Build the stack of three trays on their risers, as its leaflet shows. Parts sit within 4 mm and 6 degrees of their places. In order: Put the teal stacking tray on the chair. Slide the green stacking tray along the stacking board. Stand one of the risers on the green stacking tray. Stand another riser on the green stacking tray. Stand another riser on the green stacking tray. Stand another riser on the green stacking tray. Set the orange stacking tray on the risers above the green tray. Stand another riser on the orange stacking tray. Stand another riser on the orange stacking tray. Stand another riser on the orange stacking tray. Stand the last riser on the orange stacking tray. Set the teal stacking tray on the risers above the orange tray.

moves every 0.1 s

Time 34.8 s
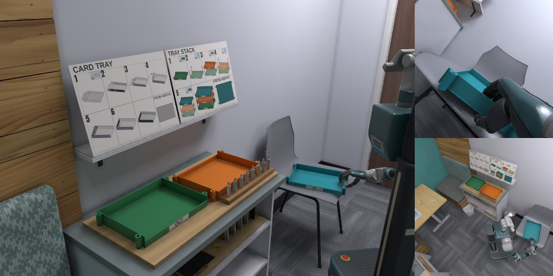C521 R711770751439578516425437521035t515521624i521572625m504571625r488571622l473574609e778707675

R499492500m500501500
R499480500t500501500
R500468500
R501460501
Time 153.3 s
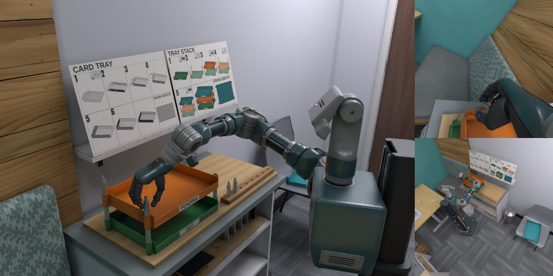C521 R455641484486599496409486461025t516527624i521566625m504568625r487565622l472565609e534605562

Rl500509500
hold
hold
R501494499l500501500
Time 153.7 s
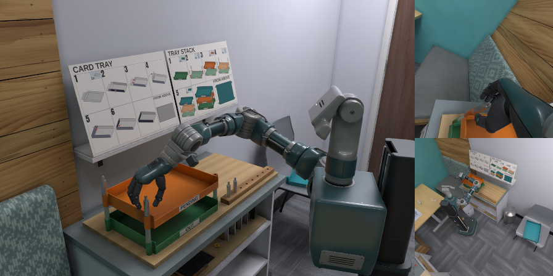C521 R455641484486599496409486461034t515522624i521571625m504571625r487572622l472574609e534605562

R501482499
R504469502
R510459509500501501500
R518462520e520486513
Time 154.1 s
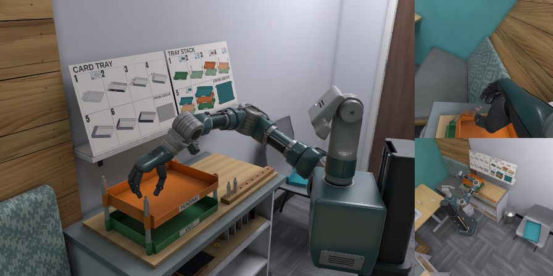C521 R457630486486599496409486461034t515522624i521571625m504571625r487572622l472574609e536601562

R528476532500502500500
R534494539500503500500
R536506541499503501500
R535512541
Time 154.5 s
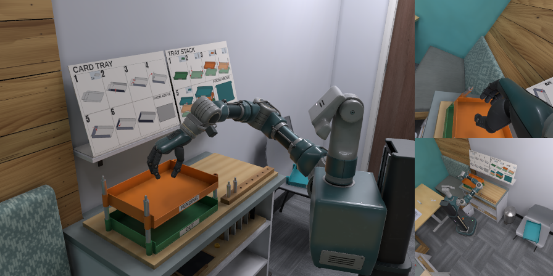C521 R469625501484599496408484464034t515522624i521571625m504571625r487572622l472574609e550602574

R535514541500502500500e545518531
R535514541500503500500e549518528
R536513540500503500500e550520524
R536514541500503500500e552524521
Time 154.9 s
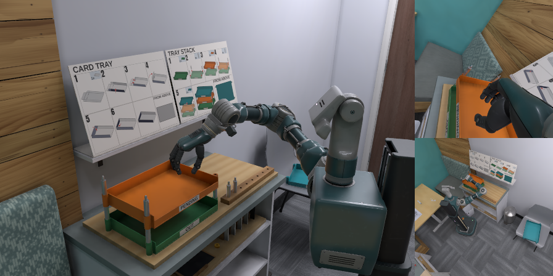C521 R484631519483598496407483468034t515522624i521571625m504571625r487572622l472574609e570610586

R536514541500503500500e555525517
R536514541500502500500e557524512
R535513541500502500500
R535513541500503500500
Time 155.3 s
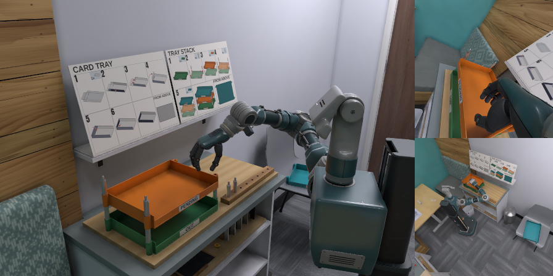C521 R497636534482598496406482471034t515522624i521571625m504571625r487572622l472574609e594620591

R535514541500503500500
R536514541500503500500
R536514541499502500500
R535515540499502500500
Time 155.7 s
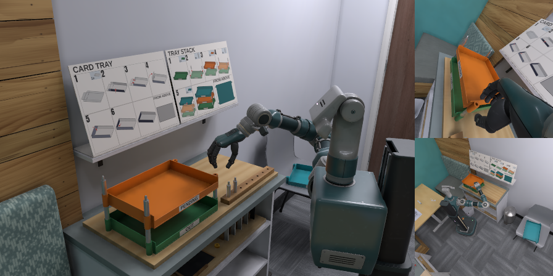C521 R514643554482598495405481475034t515522624i521571625m504571625r487572622l472574609e617631589

R533518539500503501500e546524482
R529523533
R521529524500502500500
R512531514
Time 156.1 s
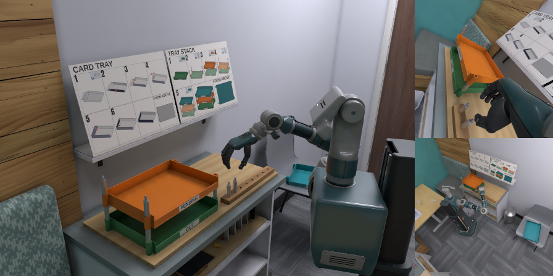C521 R526652568480598495404480478034t515522624i521571625m504571625r487572622l472574609e634639581

R506528506
R502518501
R500508499
hold
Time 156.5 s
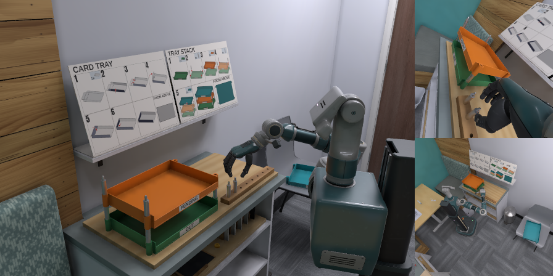C521 R527661570481598495404480479034t515522624i521571625m504571625r487572622l472574609e638640579

R500500499
hold
R500502499t500504500i500495500m500495500r500495500l500495500
R500508499
R501515499t500504500i500495500r500495500l500495500
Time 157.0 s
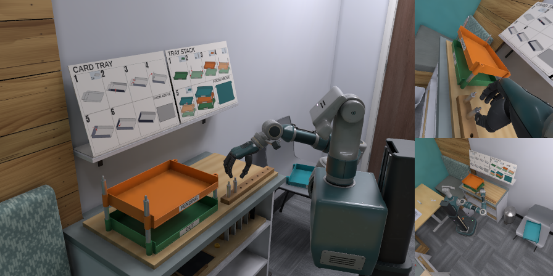C521 R527662570481598496404480479028t516525624i521568625m504567625r487568622l472570609e639640579

R501519499t499503500i500495500m500495500r500495500l500495500
R501518499t499503500i500495500m500495500r500495500l500495500e505505496
R500514499t500503500i500495500m500495500r500495500l500494500
R500508499t500504500i500495500m500495500r500494500l500494500
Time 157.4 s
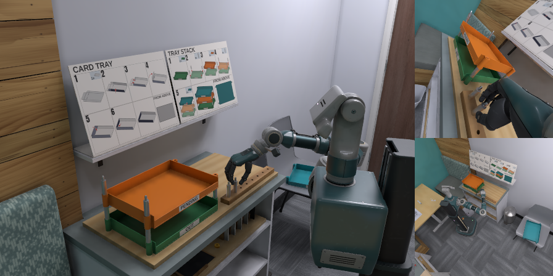C521 R527669570481598495404480479019t515528624i521562625m504562625r487563622l472564609e640641577

R500504499t500504500i500495500m500495500r500494500l500494500
Rt500504500i500495500m500495500
Rt500504500
Rt500501500i499499500m499500500r500497500l500498500
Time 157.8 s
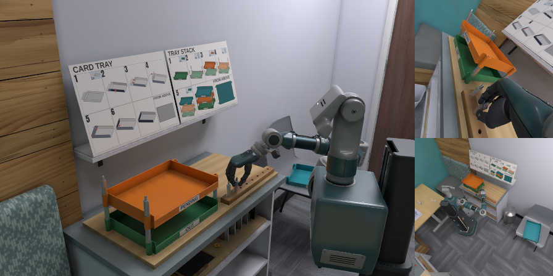C521 R527671570481598495404480479011t515532624i522557626m504557626r487557622l472559609e640640577

Rt500505499i499497499m500499499r500495500l500496500
Rt501509497i499495498m500498499
Rt501507498i500496498
R499500499t501508498i500495498m500496499r500498500l500497500
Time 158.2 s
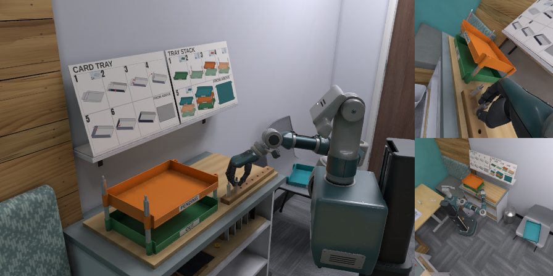C521 R527671570481598495404480479009t515533624i521557625m504557625r487552622l472555609e640640577

hold
hold
hold
R500495499
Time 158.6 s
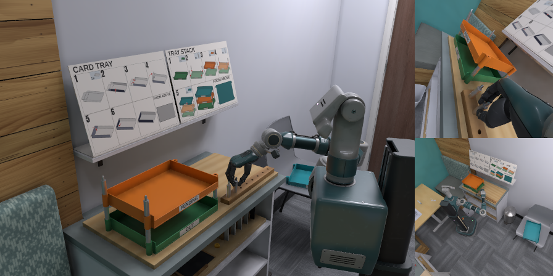C521 R527671570481598495404480479008t515533624i521557625m504557626r487551622l472553609e640640577

R500489498
R500480498
R500472499
R499461499
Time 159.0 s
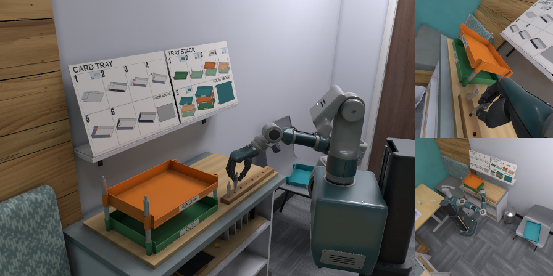C521 R527663570481598496404480479008t515533624i521557625m504557626r487551622l472553609e639640578

R495453499500502500500
R484453501500507500500e474491515
R472459503500512499500e464486519
R462470505500515499500t499508498e457483519
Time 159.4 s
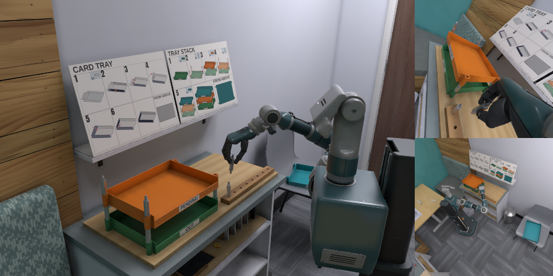C521 R523647571480598497403480485008t515533624i521556625m504557626r487551622l472553609e628636584

R457480505500517499500t500509497i500495499
R456484506500519499500t500508498
R456485505500520499500t500509498m501496498
R455486505500519500500t500510497i499494498m501495498
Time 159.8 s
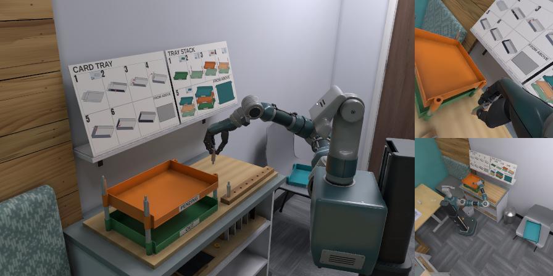C521 R503637574483598502402483514008t515533624i522556626m504557626r487551622l472553609e608627591

R455487506501519500500t500511497
R456487506501519500500
R456486506500519499500
R457486505500519499500m500495497
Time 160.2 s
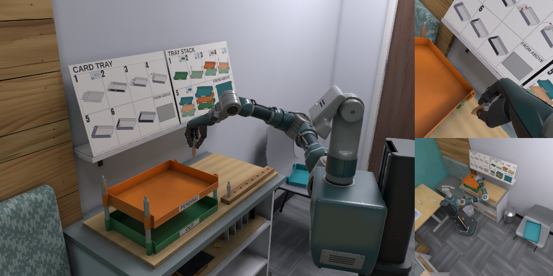C521 R484632577485599506410484539008t514533624i521556625m504557626r487551622l472553609e587619591

R460488505501518500500
R466493504501515500500e463485489
R472498504500512500500
R483506502500508500500
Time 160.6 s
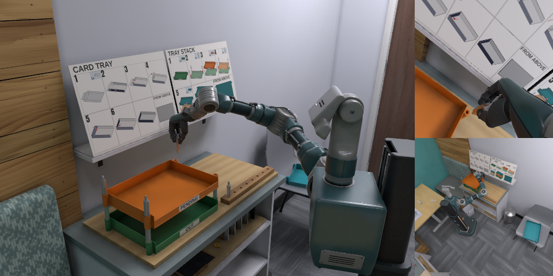C521 R470629580487599509419484557008t514534624i521556625m504557625r487551622l472553609e570612587

R492513500501504500500t501509497i499496498
R498510500t501507498i500497499m500496499
R500504499
Ri500496499
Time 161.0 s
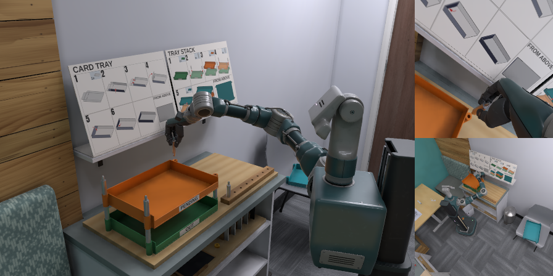C521 R466633581488599510423484561008t515533624i521556626m504557626r487551622l472553609e568613586

R501499498t500507498m501496498
hold
hold
hold
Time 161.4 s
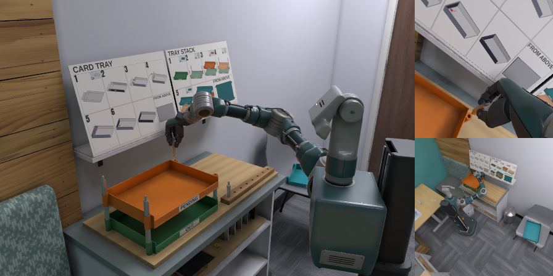C521 R466633580488599510423484561008t515533624i521556626m504557626r487551622l472553609e568613586

R502498498
hold
hold
hold
R500504500498500499500
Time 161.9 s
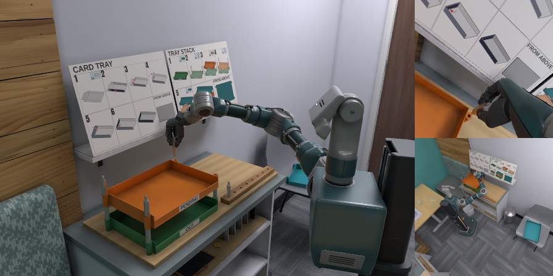C521 R467633580488599510422484561008t515533624i521556626m504557626r487551622l472553609e568613586

R500508501497500499500
R501510500498500499500
R501509499499501499500
R501509498
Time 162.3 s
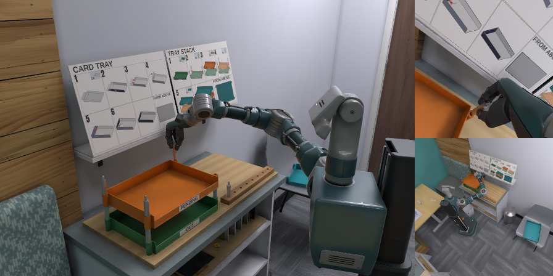C521 R467637581489599507423487562008t515533624i521556626m504557626r487551622l472553609e568615586

R500509499500500500500
R501509499
R501508499
hold
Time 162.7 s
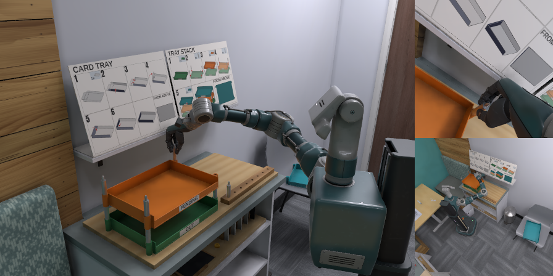C521 R467641581489599507423487562008t515533624i521556626m504557626r487551622l472553609e569616587

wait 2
Rt500505498i499497499
Rt500502500i500499500m500499500
Rt500499500i500501500m500501500r500501500l500501500
Rt500499500i500501500m500502500r500502500l500502500
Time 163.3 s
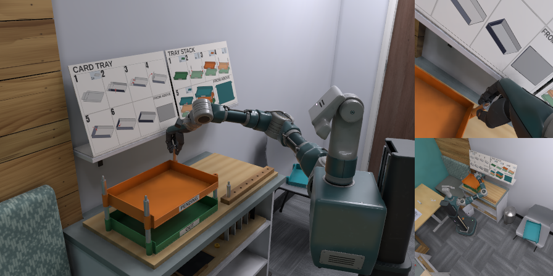C521 R467641581489599507423487562010t515532624i521557626m504558626r487551622l472553609e569616587

Rt500498500i500502500m500502500r500503500l500503500
Rt500498500i500503500m500503500r500503500l500503500
Rt500495500i500508500m500507500r500507500l500506500
Rt500490500i500512500m500511500r500517500l500515500
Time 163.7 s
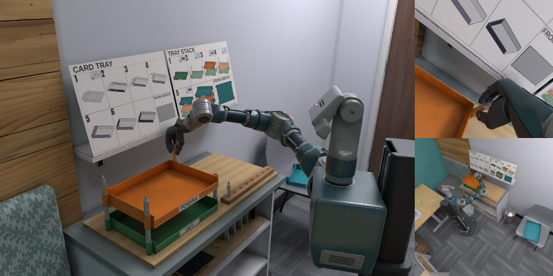C521 R467641581490599507423487562016t515530624i521560626m504562626r487555622l472557609e569616587

Rt500492500i500511500m500510500l500512500
Rr500512500l499512500
Rt500499500l500507500
hold
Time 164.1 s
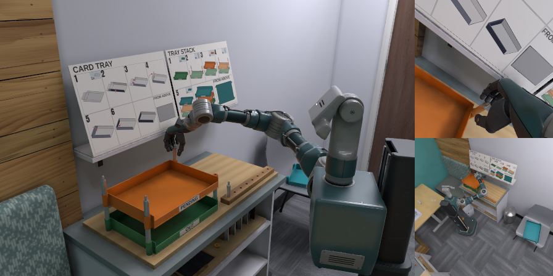C521 R467641581489599507423487562034t514522624i521571626m504571626r487571622l472572610e569616587

hold
hold
R501498498
R501488498
R502476498500499500500
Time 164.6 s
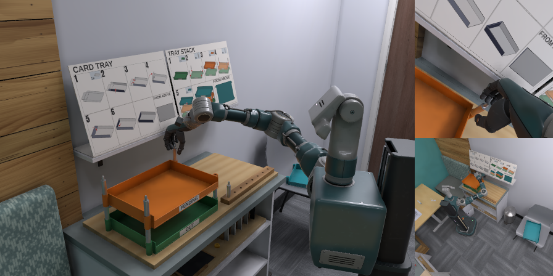C521 R467638581489599507423487562034t515522624i521571626m504571626r487572622l472574610e569616587

R508464496500496501500e505487499
R516461493500493501500
R528472490501488501500
R535491487501484501500
